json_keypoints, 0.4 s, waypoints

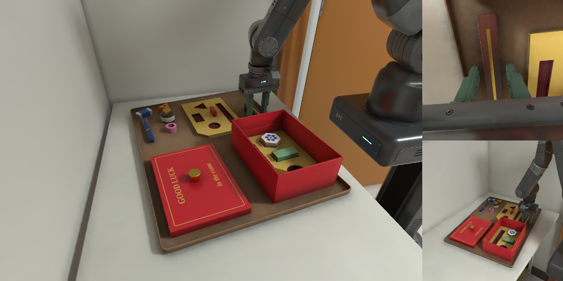R 408 -147 34, 0 0 -100, 99 16 0, 38. Base. Camera 670 538 433, -14 -81 -58, -98 18 -2
{"arm": {"points": [408.4, -146.8, 154.3, 379.2, -151.2, 34.4, 436.8, -141.9, 34.2]}, "base": [0.0, 0.0, 0.000]}

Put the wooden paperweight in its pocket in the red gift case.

{"arm": {"points": [407.9, -146.9, 154.5, 390.8, -149.3, 34.6, 423.8, -143.9, 34.5]}}
